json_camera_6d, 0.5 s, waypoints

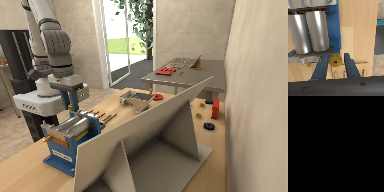R -265 40 554, 2 92 40, -90 -15 41, 32. Base. Camera 1245, -2 -92 -39
{"arm": {"position": [-0.265, 0.040, 0.554], "rotation": [-0.433, 0.367, -0.823, -0.901, -0.153, 0.406], "gripper": 0.032}, "base": [0.000, 0.000, 0.000]}

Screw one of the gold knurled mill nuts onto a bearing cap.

{"arm": {"position": [-0.265, 0.037, 0.553], "rotation": [-0.440, 0.367, -0.820, -0.898, -0.158, 0.411], "gripper": 0.032}, "base": [0.000, 0.000, 0.000]}
